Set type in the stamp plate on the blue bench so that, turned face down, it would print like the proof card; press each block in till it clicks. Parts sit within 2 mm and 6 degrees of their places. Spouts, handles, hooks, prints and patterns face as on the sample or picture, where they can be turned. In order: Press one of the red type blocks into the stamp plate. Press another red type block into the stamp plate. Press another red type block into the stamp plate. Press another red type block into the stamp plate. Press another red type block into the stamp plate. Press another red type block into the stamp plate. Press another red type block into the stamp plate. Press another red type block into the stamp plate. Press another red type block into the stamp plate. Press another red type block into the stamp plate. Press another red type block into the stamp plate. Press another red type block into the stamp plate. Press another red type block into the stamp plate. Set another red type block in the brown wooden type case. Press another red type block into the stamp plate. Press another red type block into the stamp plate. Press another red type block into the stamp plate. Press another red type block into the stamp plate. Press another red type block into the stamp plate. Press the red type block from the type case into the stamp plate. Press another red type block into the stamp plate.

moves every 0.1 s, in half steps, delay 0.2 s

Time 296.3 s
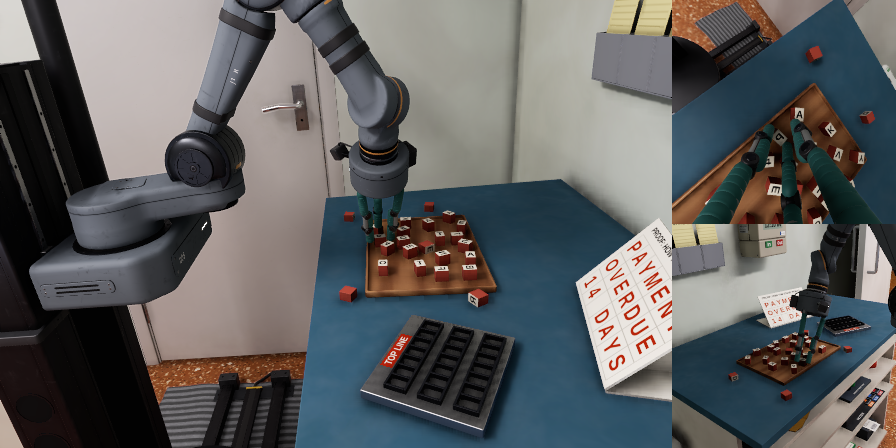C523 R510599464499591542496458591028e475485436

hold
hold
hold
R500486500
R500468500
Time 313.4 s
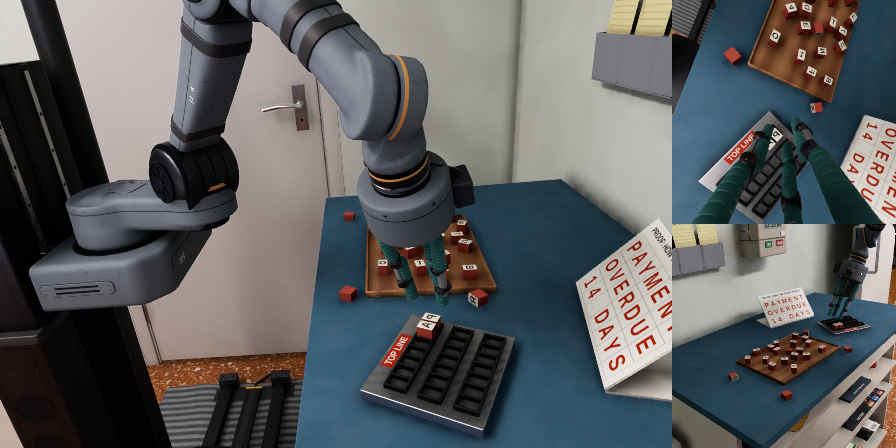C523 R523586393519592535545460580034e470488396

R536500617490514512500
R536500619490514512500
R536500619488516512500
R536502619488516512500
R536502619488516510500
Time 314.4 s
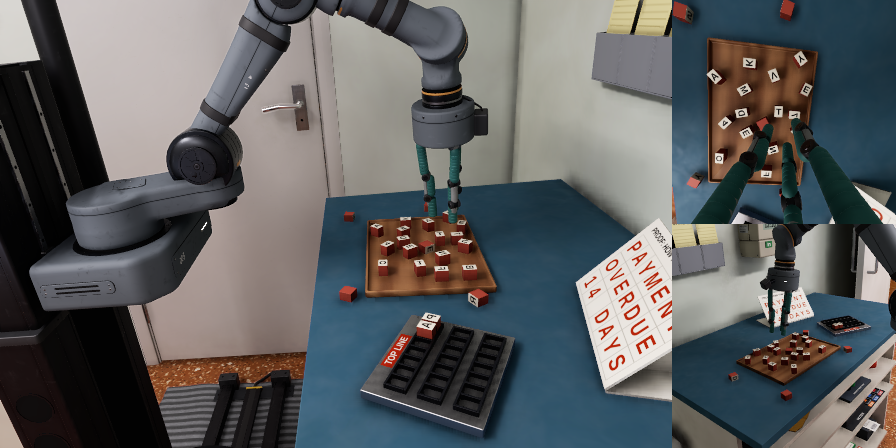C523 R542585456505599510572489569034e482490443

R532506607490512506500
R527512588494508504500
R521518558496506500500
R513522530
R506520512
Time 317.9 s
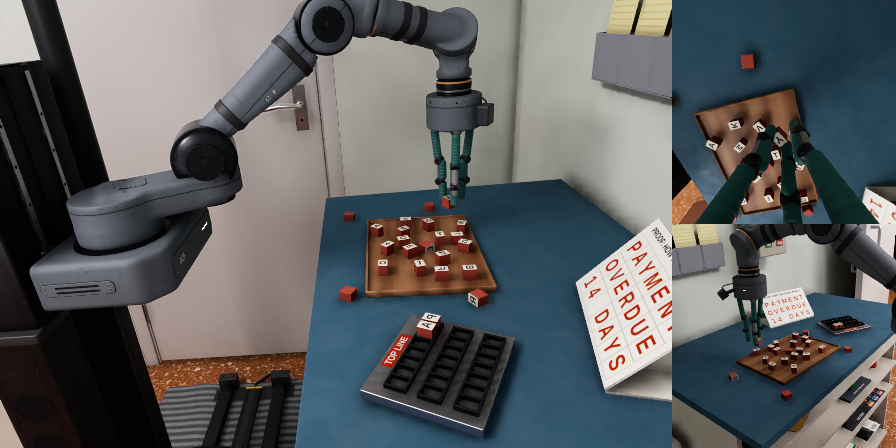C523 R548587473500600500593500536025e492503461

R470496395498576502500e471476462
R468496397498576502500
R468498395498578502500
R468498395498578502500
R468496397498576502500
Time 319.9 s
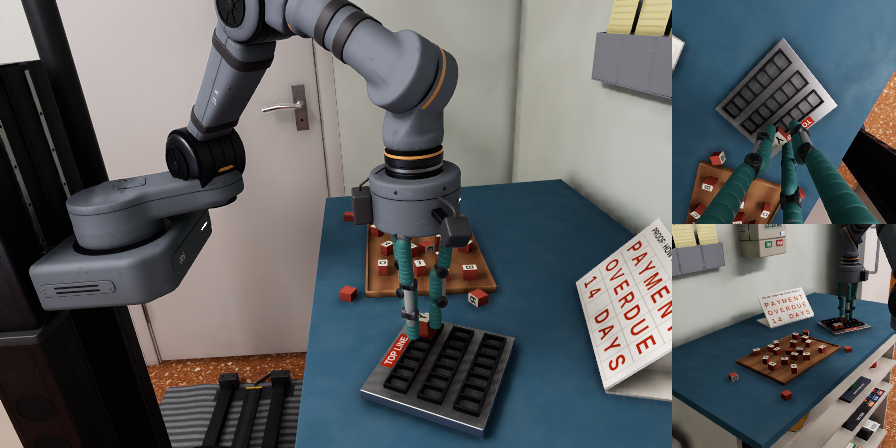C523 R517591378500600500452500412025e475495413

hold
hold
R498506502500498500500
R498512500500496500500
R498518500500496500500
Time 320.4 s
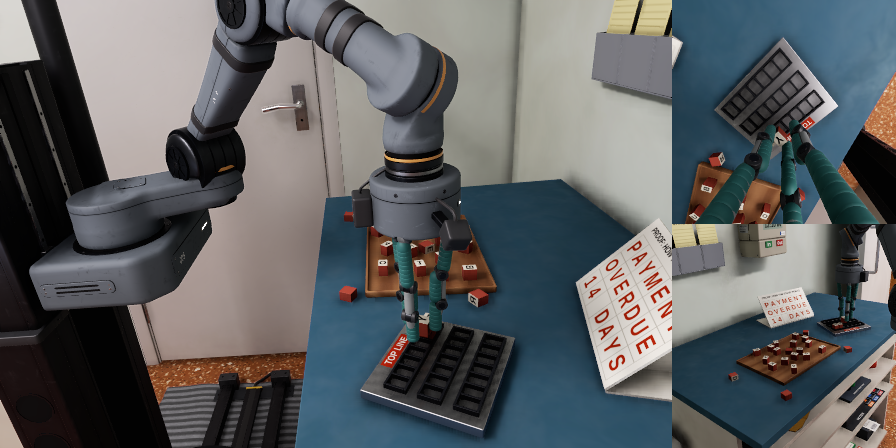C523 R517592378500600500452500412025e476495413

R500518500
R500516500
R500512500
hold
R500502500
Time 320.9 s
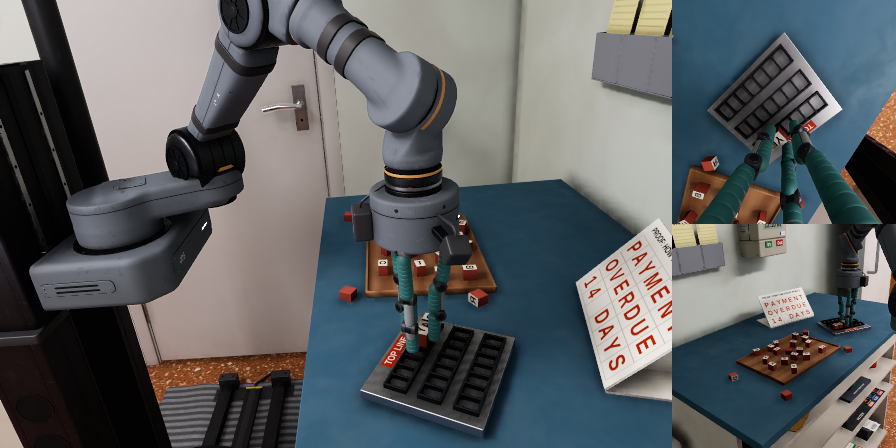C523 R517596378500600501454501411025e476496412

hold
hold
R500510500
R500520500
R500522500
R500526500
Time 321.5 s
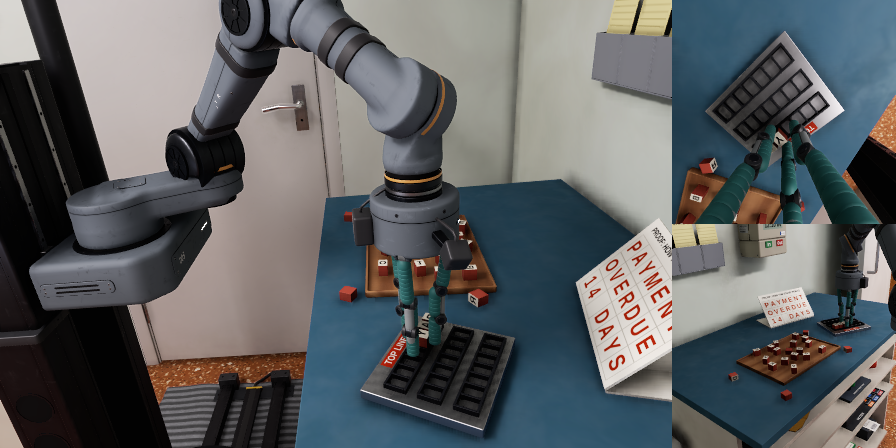C523 R517597378500600500454500411025e477497412

R500528500
hold
hold
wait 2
R500526500
R500518500
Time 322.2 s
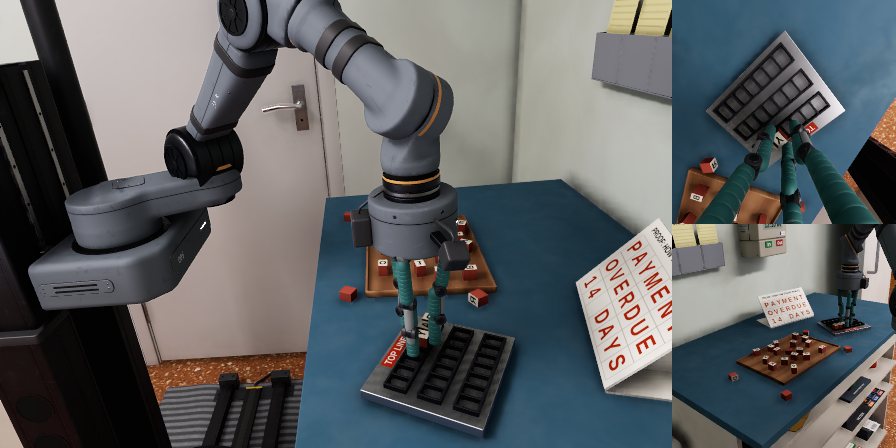C523 R517598378501600501454501411025e477497411

R500508500
R500502500
R500498500
R500496500
hold
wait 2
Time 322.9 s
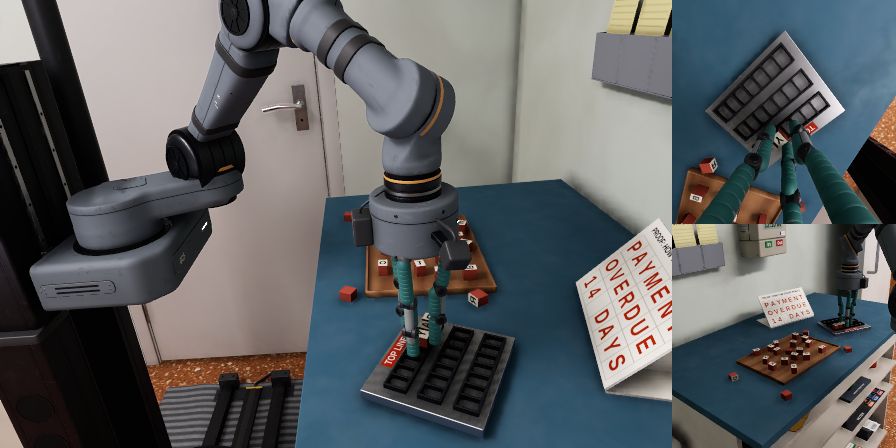C523 R517597378501600500454500411025e476497412

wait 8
R500496500500500500510
R500496500500500500508
hold
R498502500
hold
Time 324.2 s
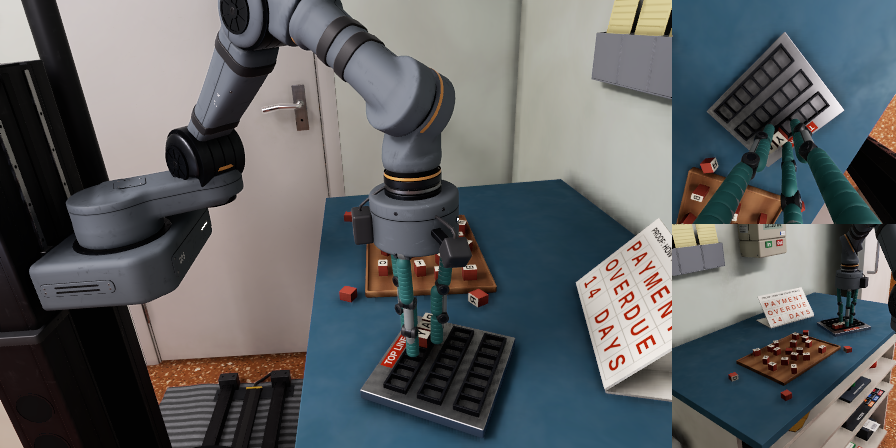C523 R517597378501600500454500411033e476497412

R498490500
R500476502
R504462510500496502500
R508454522500490500500
R519462548500480500500
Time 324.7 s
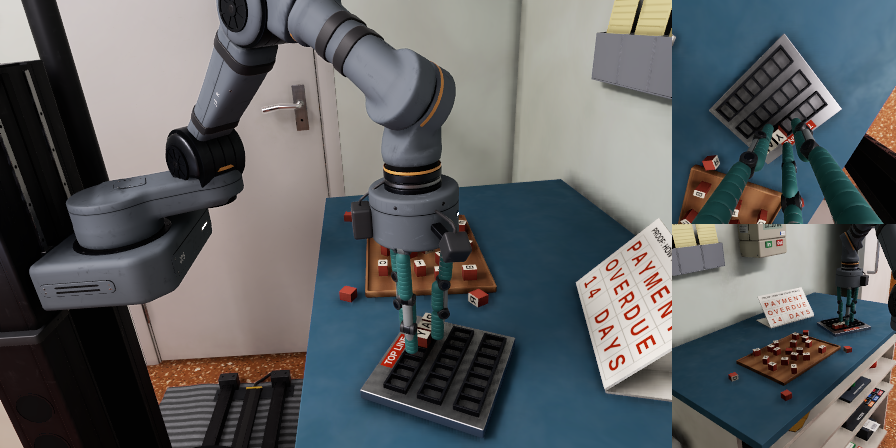C523 R517594378500600500454500411033e476496412

R527476576500470500500
R536488599500462500500
R540496609500458500500
R540500613500456502500
R540500613502456500500
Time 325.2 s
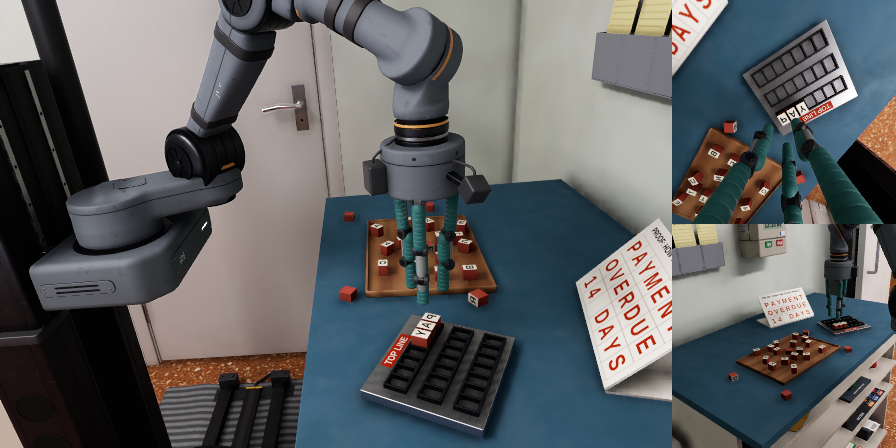C523 R522586394501600500474500403034e475491423

R540500613502456500500
R540500609500458500500
R534506595500464500500
R527514578502472498500
R517520546502484498500
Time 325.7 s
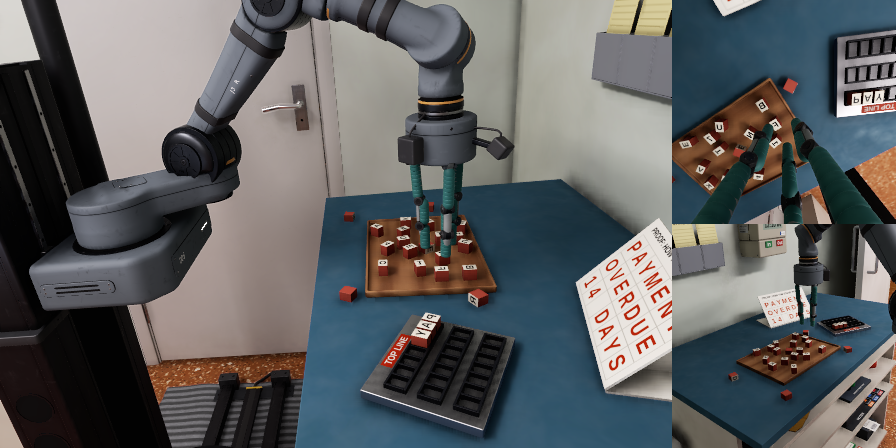C523 R533586424500600499516499401034e480493439

R508524522
R504518508
hold
hold
hold
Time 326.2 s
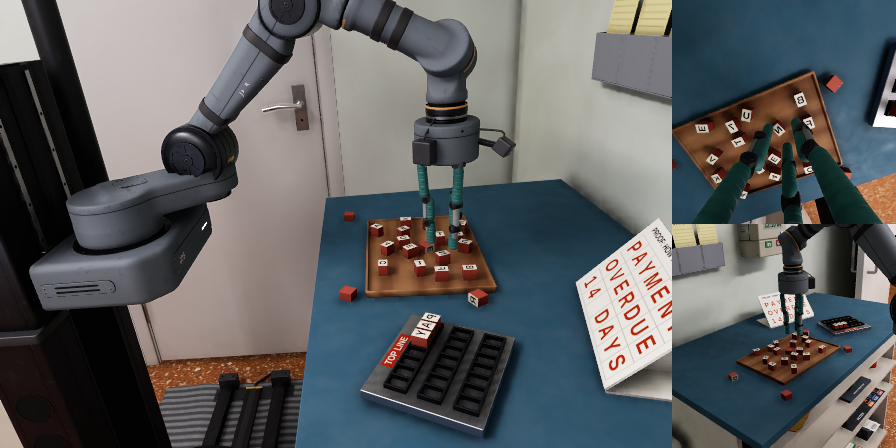C523 R537591437500600500529500404034e483496445

hold
R500512500500498500500
R498524502
R498532502
R498534500
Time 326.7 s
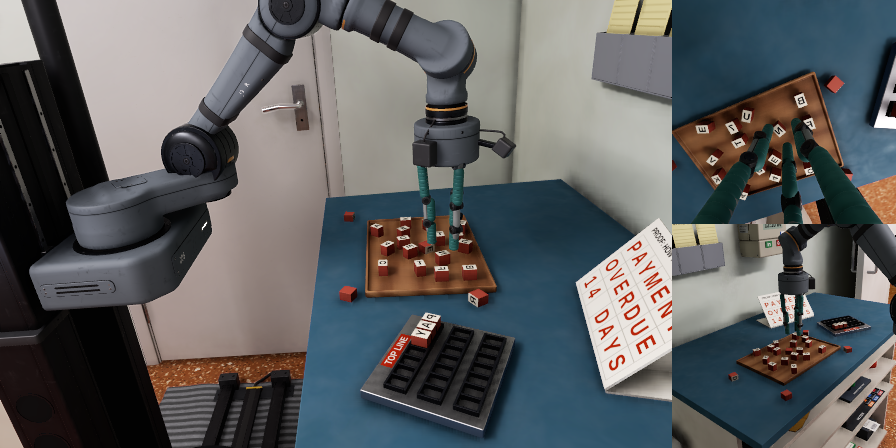C523 R538592437500600500530500405034e484496444

R500526500
R500518500
hold
R500502500
hold
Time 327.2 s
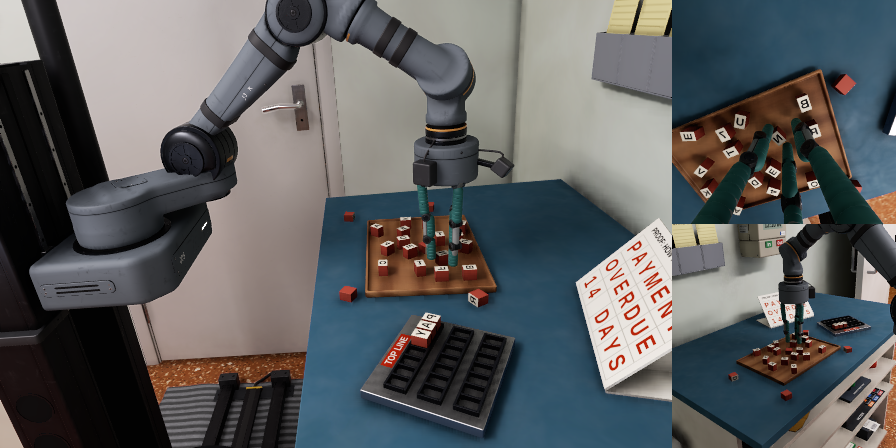C523 R537599437500600500530500405033e486498445

hold
R500502500500500500466
hold
R500502500
hold
hold
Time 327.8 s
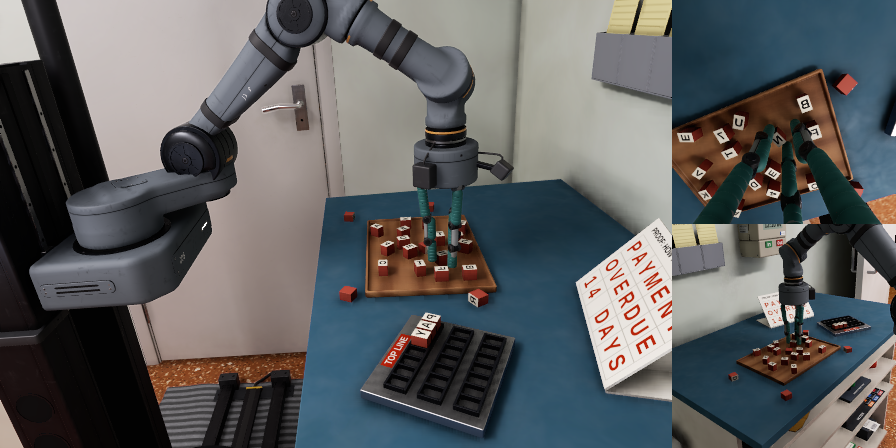C523 R537600437500600500530500405027e486499445

hold
hold
hold
R500484500
R500468498
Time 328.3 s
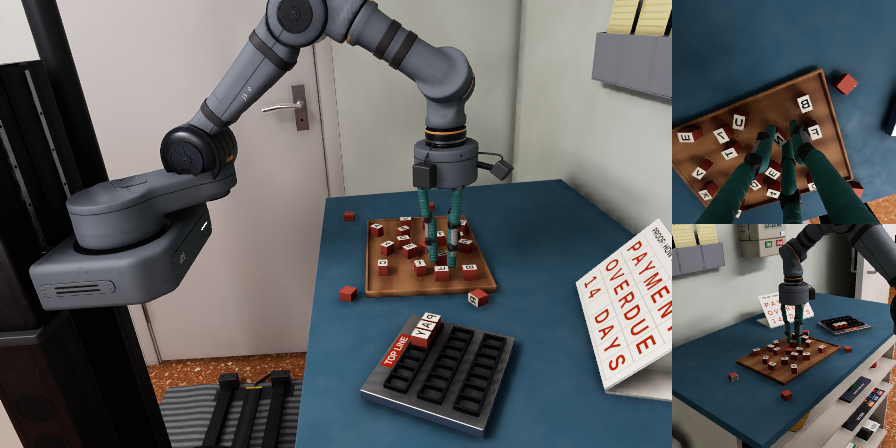C523 R537600437500600500530500405026e486499445

R498454492500492500500
R494448480500482500500
R489456460500462500500
R483470440500442502500
R477484428502430502500
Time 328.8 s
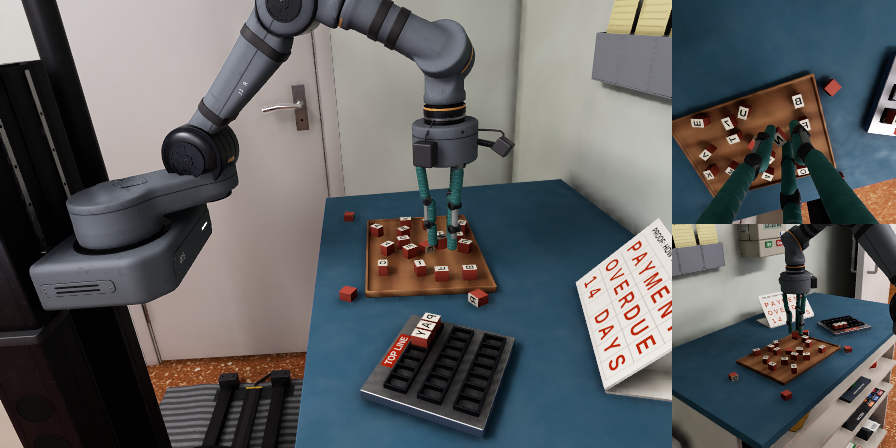C523 R537589434501600500540499408025e483495444

R475492424502422500500
R473496422500418500500
R473496422498418500500
R473496424500420500500
R471496422500418500500
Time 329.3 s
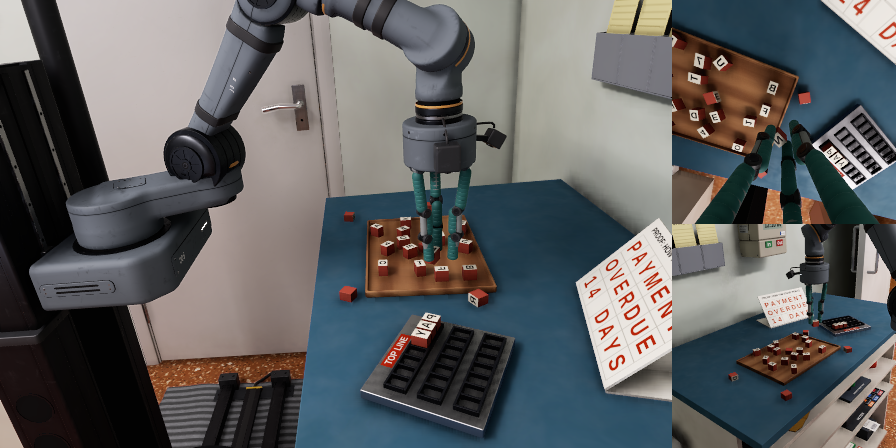C523 R530586413500600500590500456025e479490432

R471496424500418500500
R469494423500418500500
R467496423500418500500e485496458
R467496423500420500500
R467496423500420500500
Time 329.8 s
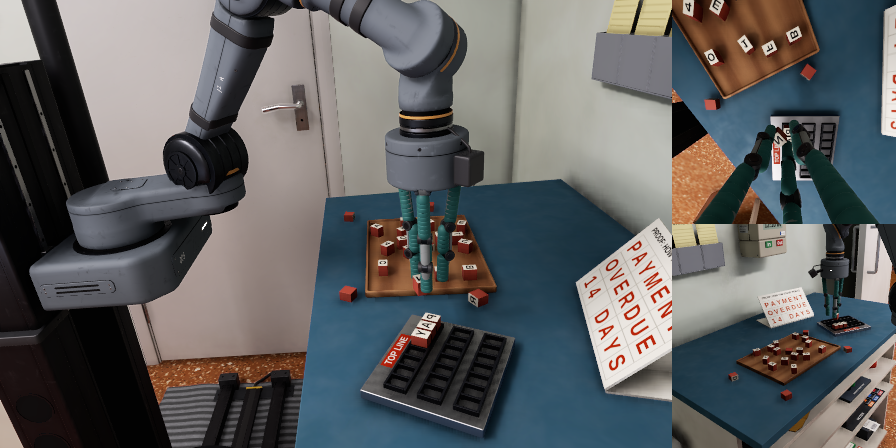C523 R522584392500600500595500531025e475487419

R467500423500422500500
R471514434500436500500
R477526448500454500500
R487532470500474500500
R494532486
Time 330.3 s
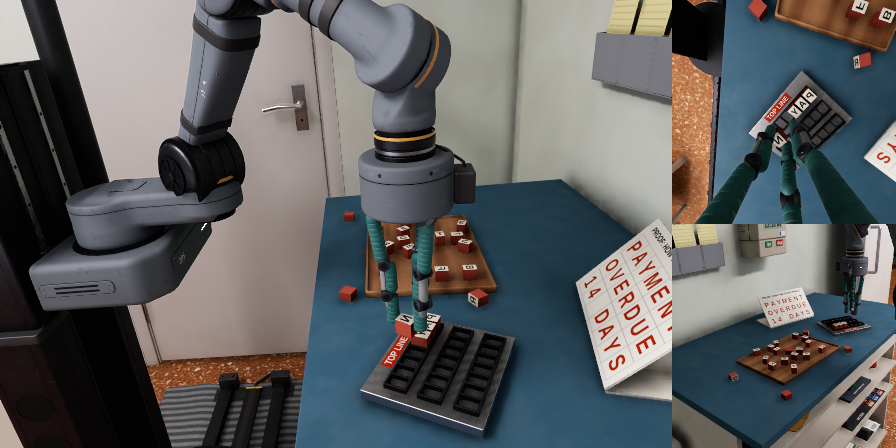C523 R513586372500600500555500584025e471487406

R498518496498498500500
R500506500
hold
hold
R500508502500496500500
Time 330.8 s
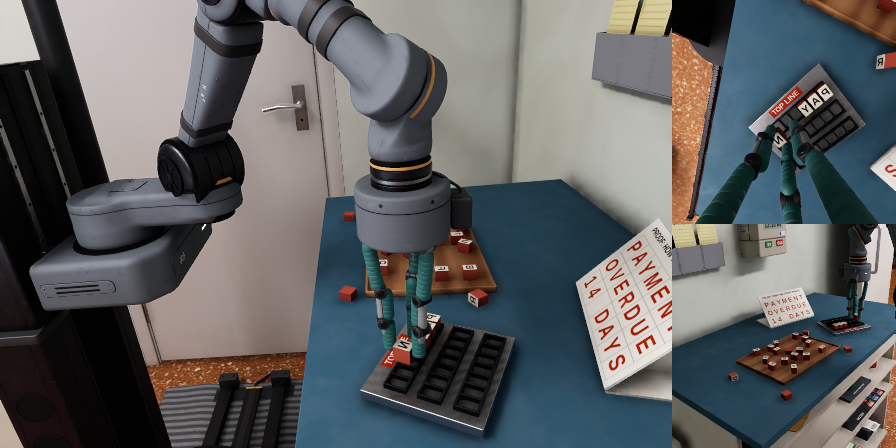C523 R512591369500600500548500588025e472489402

R500516504500494500500
R500520504500496500500
R500520500
R498516500
R498512500
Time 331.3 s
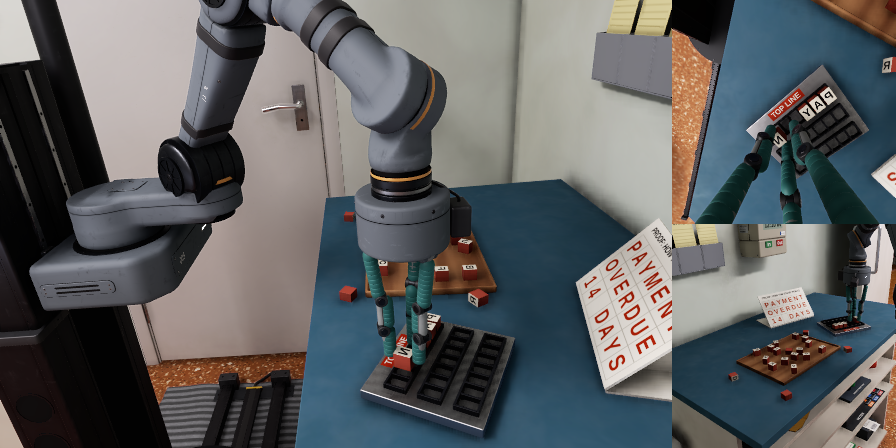C523 R512595370500600500545500589025e473489401

R500506500
hold
hold
hold
R500510500
R500520500
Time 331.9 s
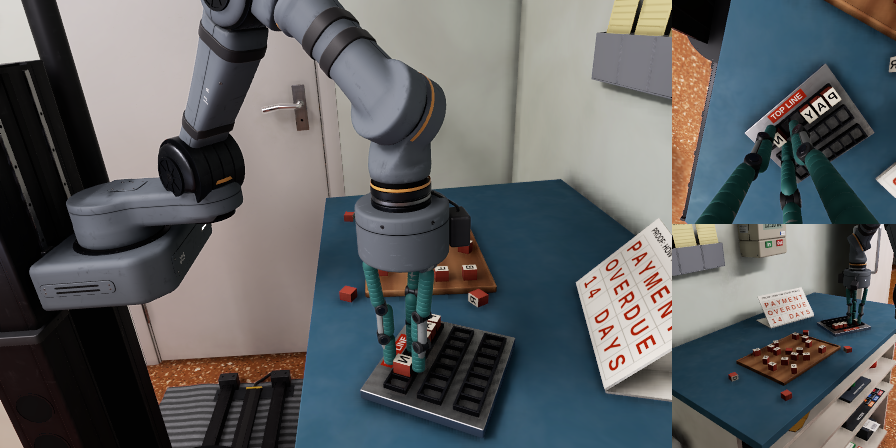C523 R512597370500600500545500589025e474490401

R500524500
R500528500
hold
hold
hold
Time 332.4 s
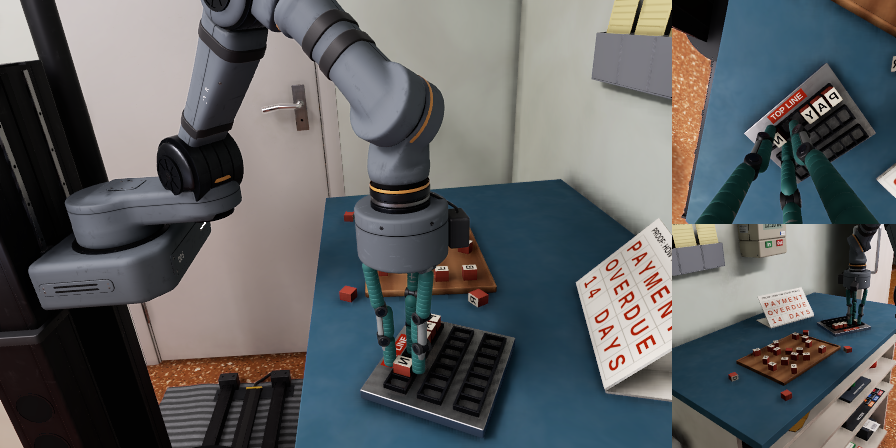C523 R512597370500600498545501589025e475491401

R500518500
R500508500
R500502500
R500496500
hold
hold
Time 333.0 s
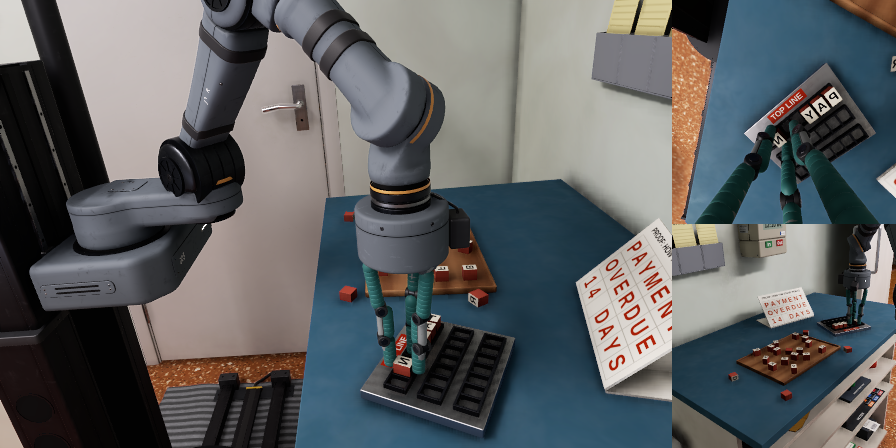C523 R512597370500600499545501589025e474490401

hold
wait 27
R500496500500500500510
R500496500500500500508
hold
hold
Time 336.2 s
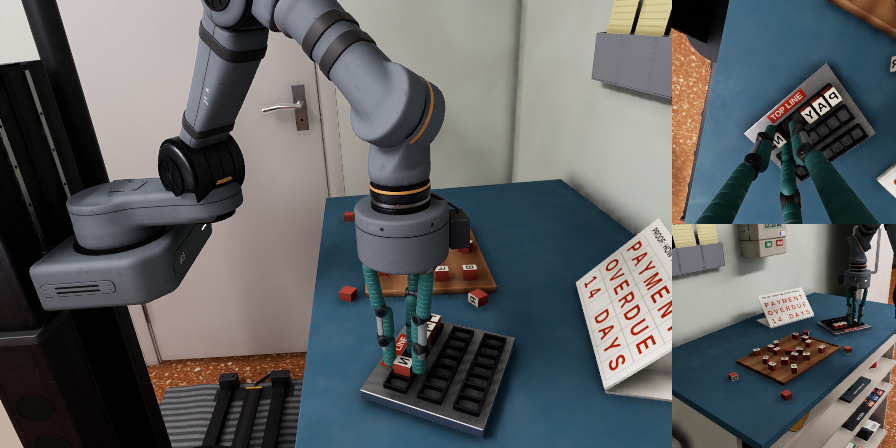C523 R512597370500600500546500589026e474490401

hold
R498490502
R498478502
R500464508500502500500
R500456518502508500500
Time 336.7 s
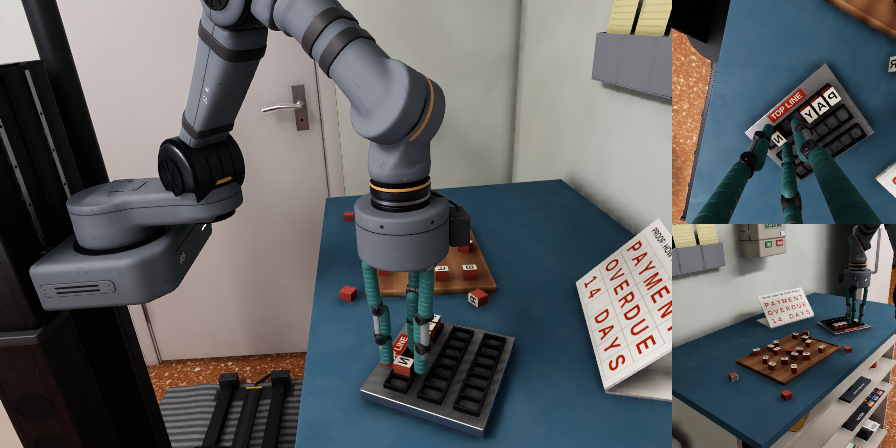C523 R512596370500600500545500589034e474490401

R501460542502522500500
R503472568500536502500
R502486590500546502500
R502496600500554502500
R500498602500556502500
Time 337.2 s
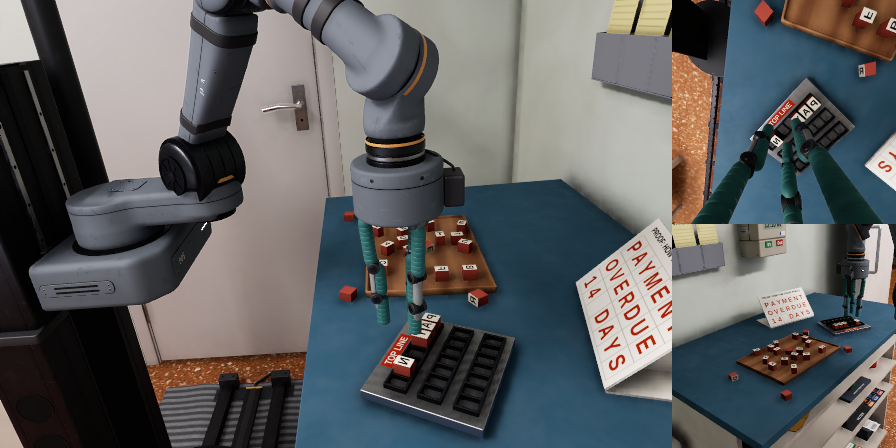C523 R512586379500600500559500581034e470485409

R500498602500558500500
R500500604500558500500
R500500604502556500500
R500500604502556502500
R498500600500556502500
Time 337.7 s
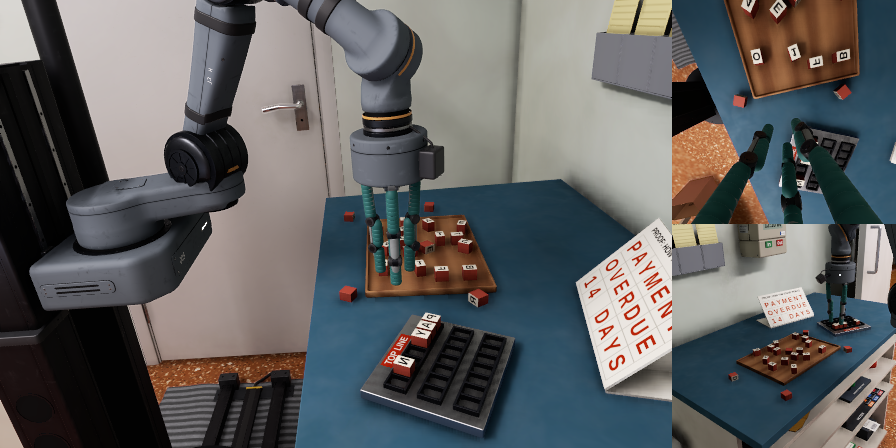C523 R512586407500600499592500540034e466482429

R499506588500548500500
R499512572500536500500
R499520546502520500500
R500524522502508500500
R500518506
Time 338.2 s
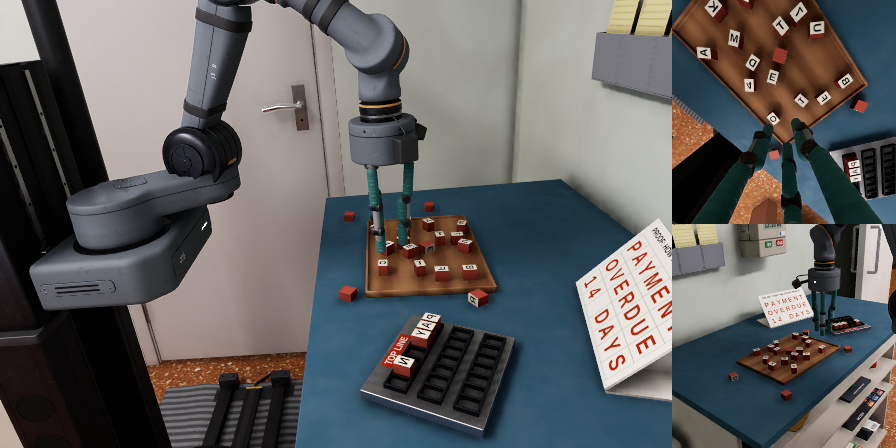C523 R512587432500600499600500495034e463482443

hold
R500500500
hold
hold
R502508500500502500500
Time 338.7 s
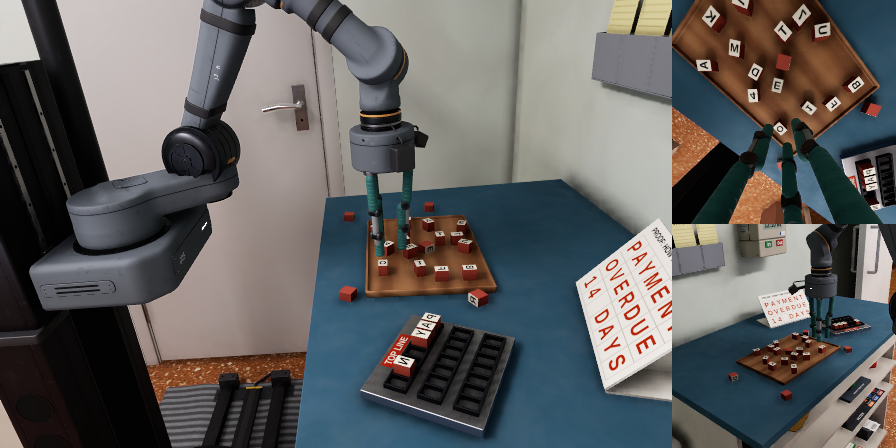C523 R512591435500600500600500491034e465483445

R504520500
R502530500
R500534498
R500528500
R500520500
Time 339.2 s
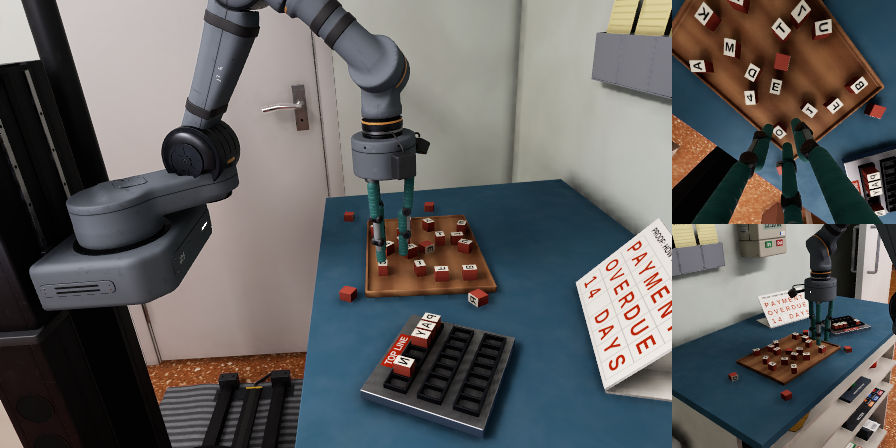C523 R513594435500600500600500490034e467484444

R500510500
R500504500
hold
hold
R500502500498500500466
